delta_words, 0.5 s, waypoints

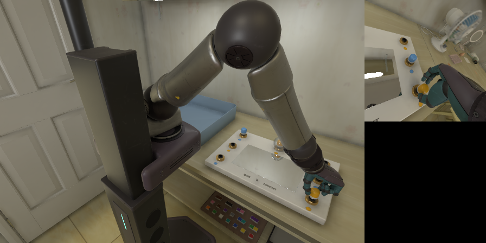R 403 529 437, 0 100 0, 100 0 7, 32, tips 15 23 124, 24 70 125, 6 71 125, -10 40 66, -21 39 59. Base. Camera 606, -3 49 87, 100 5 0

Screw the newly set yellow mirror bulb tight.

R left 3 near 3 ccw 71 close 1t499500500i500500500m501500500r500500499l500500500 B500501500
